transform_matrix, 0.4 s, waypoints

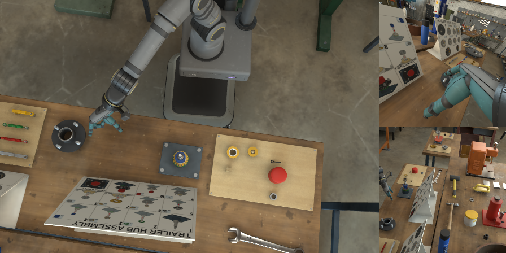R 484 -313 156, 46 11 -88, 21 -98 -1, 61, tips 12 -11 103, 13 89 104, 5 36 62. Base. Camera 685 -26 1172, -23 -1 -97, -8 100 1
matrix: 0.864 0.215 0.456 0.484 0.186 -0.977 0.107 -0.313 0.469 -0.008 -0.883 0.156; gripper: 0.061; thumb: 0.012 -0.011 0.103; index: 0.013 0.089 0.104; middle: 0.005 0.036 0.062
base: 0.000 0.000 0.000

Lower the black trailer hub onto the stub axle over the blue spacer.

matrix: 0.886 0.259 0.386 0.477 0.237 -0.966 0.104 -0.476 0.399 -0.001 -0.917 0.102; gripper: 0.060; thumb: 0.012 -0.011 0.104
